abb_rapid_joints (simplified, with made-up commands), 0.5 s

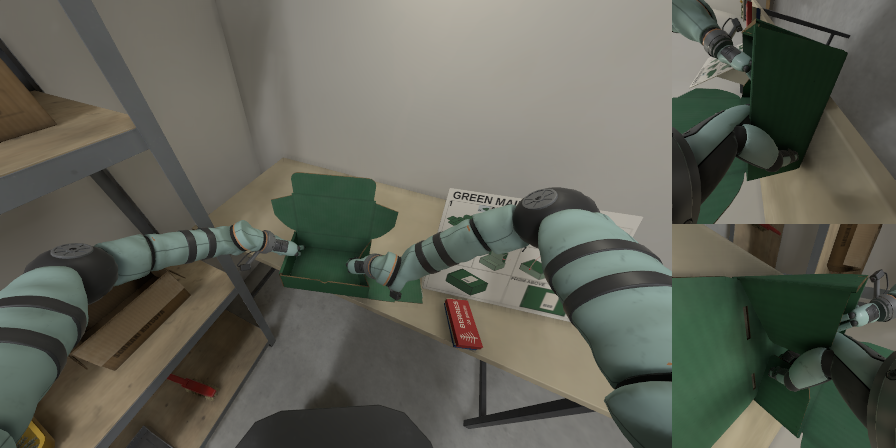R joints 88 40 -120 97 8 -42 55, 545 -104 28, 73 -26 -63, 12 96 -24, 0, tips 18 35 103, 17 45 106, 3 39 104. L joints 72 43 -92 69 -40 24 53, 595 105 29, 56 -14 -82, 21 98 -2, 3, tips 11 -29 104, 17 -45 104, 1 -45 106. Torso joints 263. Base. Head -3 39. Camera 134 -4 613, 71 -4 -71, -5 -100 1
T_ROB_R: MoveAbsJ [88.4,39.8,-120.2,97.4,8.5,-41.6,54.5], v10, fine, tool0;
T_ROB_R: g_MoveTo 0.0;
T_ROB_R: Set_thumb [17.7,35.1,102.9];
T_ROB_R: Set_index [17.5,45.3,105.6];
T_ROB_R: Set_middle [3.3,38.8,104.1];
T_ROB_L: MoveAbsJ [72.2,43.2,-92.2,68.9,-40.1,24.0,53.3], v10, fine, tool0;
T_ROB_L: g_MoveTo 3.5;
T_ROB_L: Set_thumb [11.0,-28.7,103.8];
T_ROB_L: Set_index [16.8,-44.8,104.0];
T_ROB_L: Set_middle [0.6,-44.8,105.6];
Set_torso [263.1];
Set_base [0.0,0.0,0.0];
Set_head [-2.8,38.9];

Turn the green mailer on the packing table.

T_ROB_R: MoveAbsJ [85.2,37.2,-116.7,105.9,23.4,-67.0,62.5], v100, fine, tool0;
T_ROB_R: Set_thumb [14.7,46.2,98.4];
T_ROB_R: Set_index [17.0,35.4,101.6];
T_ROB_R: Set_middle [3.3,37.3,103.2];
T_ROB_L: MoveAbsJ [71.2,37.5,-87.4,56.0,-43.0,44.5,34.0], v150, fine, tool0;
T_ROB_L: g_MoveTo 0.2;
T_ROB_L: Set_thumb [10.9,-41.2,99.3];
T_ROB_L: Set_index [16.8,-37.8,100.5];
T_ROB_L: Set_middle [3.1,-37.3,101.6];
